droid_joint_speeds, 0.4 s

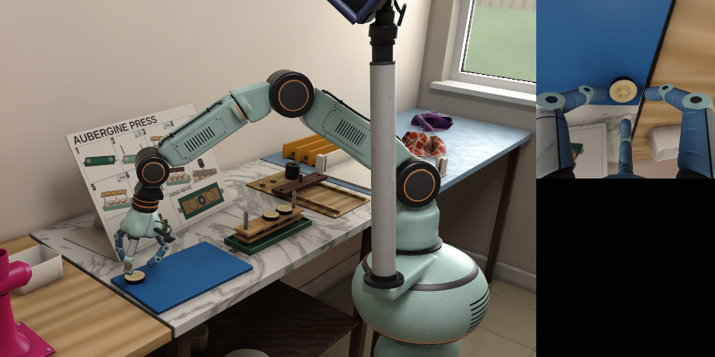R joints -53 45 74 -9 45 -9, 387 523 44, 12 14 -98, 39 90 18, 58, tips 0 -37 139, 32 19 139, -32 18 139. Torso joints 274. Base. Camera -595 1218 721, 60 -72 -36, -75 -65 5

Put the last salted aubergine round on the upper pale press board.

[0.01, 0.37, -0.61, 0.08, 0.65, -0.08, 0.60, 0.000, 0.000, 0.000, 0.000, 0.000, 0.000, 0.000, 0.000, 0.000, 0.000, 0.000, 0.000, 0.000]
